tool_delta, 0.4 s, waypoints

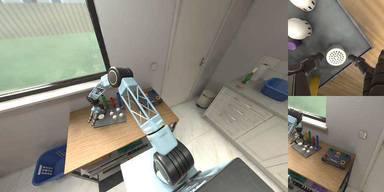R -470 890 609, -3 100 -4, -56 -5 -83, 70, tips 0 -47 176, 30 122 159, 0 46 178, -30 122 159. Base. Camera 938, 0 69 72, 100 0 0

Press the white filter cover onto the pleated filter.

R500500506500500500501t500500500i500504496m500500500r500504496 B500500500
